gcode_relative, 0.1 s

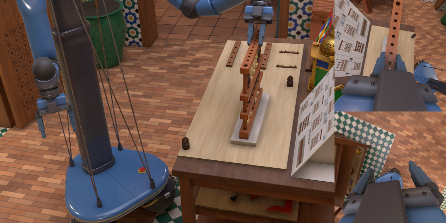R 417 -358 968, 27 -11 -96, -39 -92 0, 94. L 711 300 1160, 36 -56 -74, -84 -54 0, 28. Base. Camera 1723 -819 1890, -68 48 -55, 62 78 -8

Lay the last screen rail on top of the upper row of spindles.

T2 G91 G1 X-0.1 Y-0.4 Z-2.6 A0.0 B0.0 C0.0 S0.4
